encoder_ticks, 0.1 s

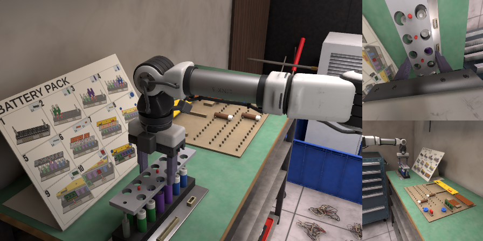R joints -76 99 93 79 80 88 96, 723 359 108, 1 0 -100, -99 14 -1, 59. Torso joints 614. Base. Camera 446 924 557, 33 -83 -45, -93 -37 0
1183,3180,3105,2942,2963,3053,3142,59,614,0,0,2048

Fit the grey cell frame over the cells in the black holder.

1183,3178,3107,2940,2964,3051,3143,50,614,0,0,2048
